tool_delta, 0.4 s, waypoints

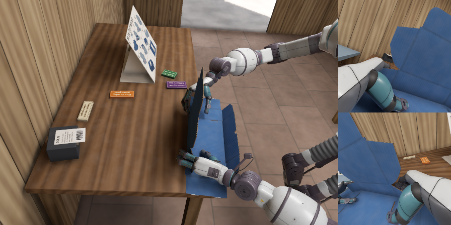R 195 851 968, 3 66 -75, -100 0 -4, 65, tips 21 16 153, 29 103 155, 5 100 155. L 158 871 709, -34 45 82, 93 30 22, 81, tips 34 -9 153, 30 -112 154, 6 -110 154. Base. Camera 1673, 5 67 74, 100 -7 0

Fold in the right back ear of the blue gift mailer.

R534507527502475500496t500500500i501495500m501499500 L492502507502499501503t487503500i500501500m500500500 B500500500
